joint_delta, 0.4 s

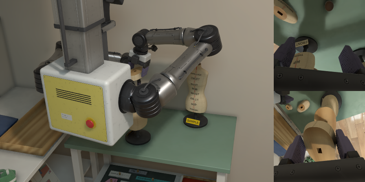R joints 114 24 -101 116 109 -69 -85, 411 -2 386, 3 19 -98, -10 -98 -19, 65. L joints 87 31 -101 93 92 -75 -65, 539 119 189, -6 -8 -99, 81 -59 0, 94. Torso joints 442. Base. Camera -1025 -772 1126, 78 42 -46, 46 -89 -4

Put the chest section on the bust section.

R491499494504487507505497 B500500500
